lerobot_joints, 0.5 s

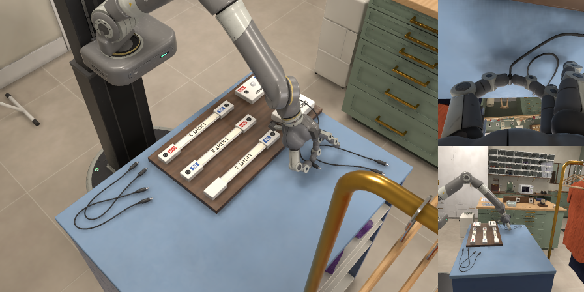R joints -17 47 -10 89 21 26 -114, 776 138 893, 40 13 -91, -11 99 9, 4, tips 0 -16 159, 30 109 169, 0 11 161, -30 97 176. Torso joints 767. Base. Camera 1172 -621 1988, -46 43 -77, 72 70 -3
{"j1.pos": -16.6, "j2.pos": 46.6, "j3.pos": -10.0, "j4.pos": 88.7, "j5.pos": 20.8, "j6.pos": 25.7, "j7.pos": -113.6, "grip.pos": 2, "thumb_x.pos": 0.0, "thumb_y.pos": -15.8, "thumb_z.pos": 158.7, "index_x.pos": 30.3, "index_y.pos": 109.3, "index_z.pos": 169.4, "middle_x.pos": 0.0, "middle_y.pos": 11.0, "middle_z.pos": 161.1, "ring_x.pos": -30.3, "ring_y.pos": 97.2, "ring_z.pos": 175.7, "t1.pos": 767.2, "forward.pos": 0.0, "left.pos": 0.0, "turn_left.pos": 0.0}

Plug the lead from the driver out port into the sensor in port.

{"j1.pos": -18.3, "j2.pos": 44.0, "j3.pos": -11.1, "j4.pos": 71.1, "j5.pos": -6.6, "j6.pos": 70.5, "j7.pos": -106.2, "grip.pos": 0, "thumb_x.pos": 0.0, "thumb_y.pos": 6.2, "thumb_z.pos": 142.7, "index_x.pos": 30.3, "index_y.pos": 107.3, "index_z.pos": 170.7, "middle_x.pos": 0.0, "middle_y.pos": -23.0, "middle_z.pos": 134.1, "ring_x.pos": -30.3, "ring_y.pos": 94.0, "ring_z.pos": 175.9, "t1.pos": 767.9, "forward.pos": 0.1, "left.pos": 0.0, "turn_left.pos": 0.0}
